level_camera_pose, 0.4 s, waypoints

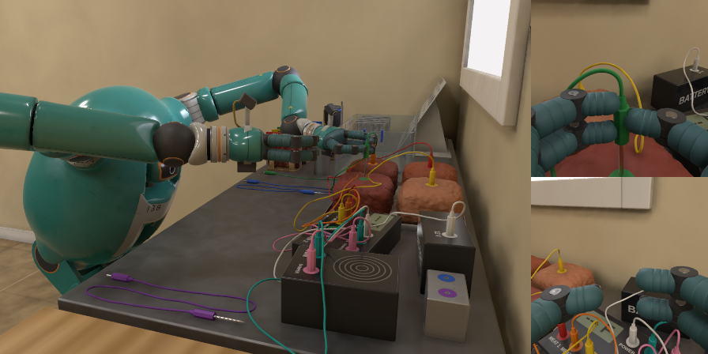R 84 138 724, 99 3 10, 10 -5 -99, 22, tips 0 -20 129, 12 19 131, -12 19 131. L 228 193 959, 67 7 -74, -74 5 -67, 3, tips 0 12 129, 12 -8 131, -12 -8 131. Base. Camera 346, 0 26 97, 100 1 0
R521534431599503510510495401022t500500500i500500500m500500500 L557548490567507426426505433003t500500500i500500500m500500500 B500500500

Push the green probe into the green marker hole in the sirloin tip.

Rt500499500 L557551490567507426426505433000t500481486i500517489m500518489
